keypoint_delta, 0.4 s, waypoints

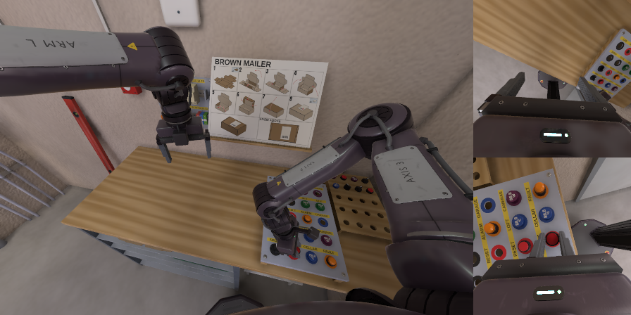R 213 621 178, 46 87 -18, -37 0 -93, 27. L -147 334 355, 0 100 0, 98 0 18, 110. Base. Camera 734, 0 69 72, 100 0 0

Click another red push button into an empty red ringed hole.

R500524500490500475510500526 L500500500 B500500500
